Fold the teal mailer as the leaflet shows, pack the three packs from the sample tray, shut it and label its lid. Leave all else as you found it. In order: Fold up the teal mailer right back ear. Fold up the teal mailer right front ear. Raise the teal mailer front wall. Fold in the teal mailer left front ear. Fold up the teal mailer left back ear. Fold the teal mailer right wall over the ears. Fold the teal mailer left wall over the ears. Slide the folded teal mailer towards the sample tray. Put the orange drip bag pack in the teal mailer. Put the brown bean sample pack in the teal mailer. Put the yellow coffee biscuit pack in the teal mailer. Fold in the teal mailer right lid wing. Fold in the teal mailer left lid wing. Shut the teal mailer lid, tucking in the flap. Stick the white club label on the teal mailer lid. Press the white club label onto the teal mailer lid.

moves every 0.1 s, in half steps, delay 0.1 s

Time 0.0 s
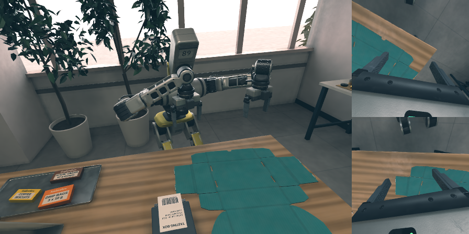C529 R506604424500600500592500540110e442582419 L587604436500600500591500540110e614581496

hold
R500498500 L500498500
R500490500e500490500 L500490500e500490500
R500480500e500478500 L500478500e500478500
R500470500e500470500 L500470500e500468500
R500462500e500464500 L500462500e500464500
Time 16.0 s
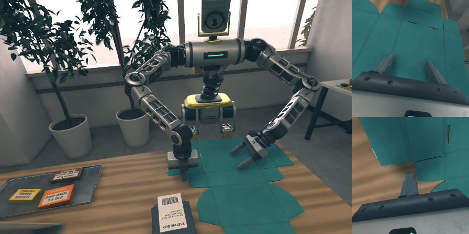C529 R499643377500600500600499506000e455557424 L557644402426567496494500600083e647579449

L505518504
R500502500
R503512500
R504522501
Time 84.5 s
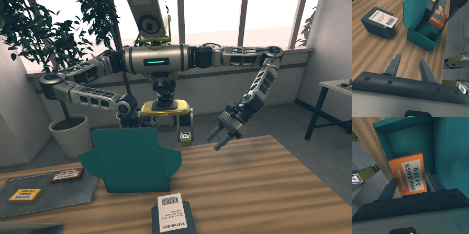C529 R452619392500600500499500400073e384549408 L527609387428564475467500594050e604545456

hold
R507552488
R515602479
R515608483
R507584490
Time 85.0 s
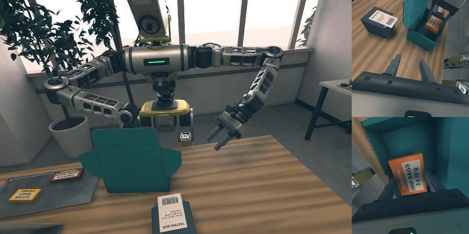C529 R454633389500600501499501400073e389558407 L527609387428565475467500594050e604545456

R502554497 L500498500
R501528498
R501512498
R500504500500500500516
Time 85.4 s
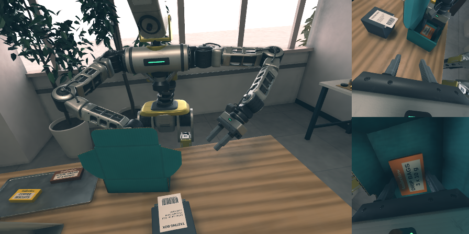C529 R455643388500600500499500400073e391562408 L527609387428564475467500594050e604545456

hold
hold
hold
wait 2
R500456503
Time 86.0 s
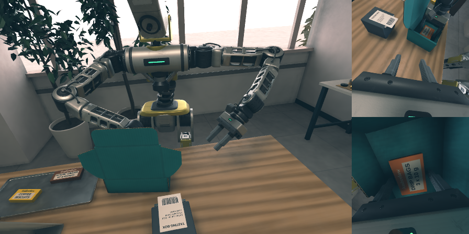C529 R455643388500600500499500400089e391562408 L527609387428564475467500594050e604545456

R498414506
R486400509
R465410517500500500491e456444513
R430438518500496500500
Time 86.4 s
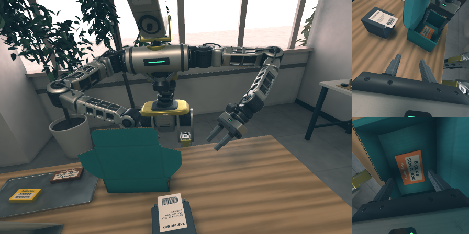C529 R453626390500600500499500400089e384551409 L527609387428564475467500594050e604545456

R397468519500494500500
R379486516502492501500
R377490512502492501500
R377494509502492501500
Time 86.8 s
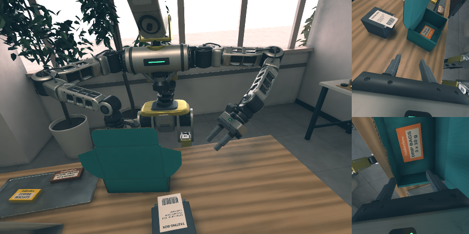C529 R430619393500600500504500400080e364546424 L527609387428564475467500594050e604545456

R378496505500492500500
R378500501500492500500
R379504496502492501500
R379510493502492501500
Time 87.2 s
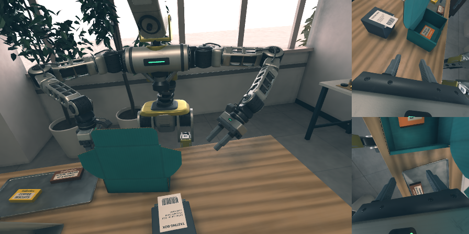C529 R404619394501600500510500400080e351545443 L527609387428564475467500594050e604545456

R378512491499492502500
R379516486499492502500e484494545
R389518483502492501500e492496529
R432510488500494500500e496498512
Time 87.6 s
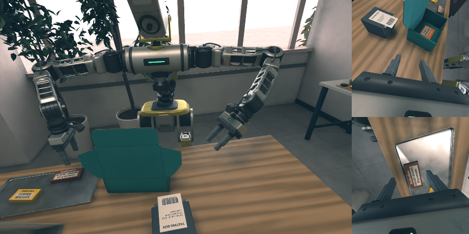C529 R377622391500600500515500401080e348544454 L527609387428564475467500594050e604545456

R477504498
hold
hold
R502542497
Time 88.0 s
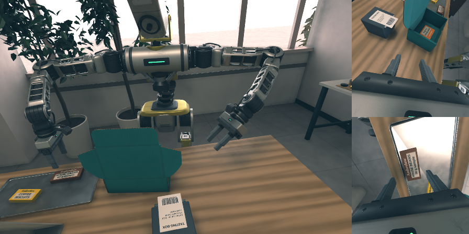C529 R372622390501600500517500402080e348544454 L527609387428564475467500594050e604545456

R505582496
R504590498
R501576498
R500554500500502500500
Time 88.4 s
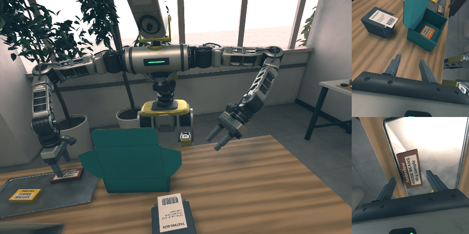C529 R372636390500600500517500402080e349547450 L527609387428565475467500594050e604545456

R500534500
R500516500
hold
hold
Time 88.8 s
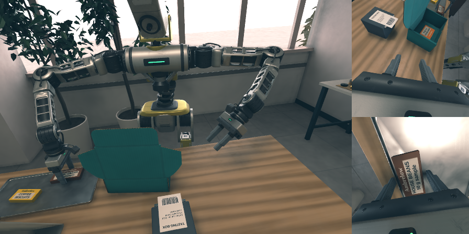C529 R372645390500600500517500401080e351550446 L527609387428564475467500594050e604545456

R500498500499500502473
hold
hold
hold
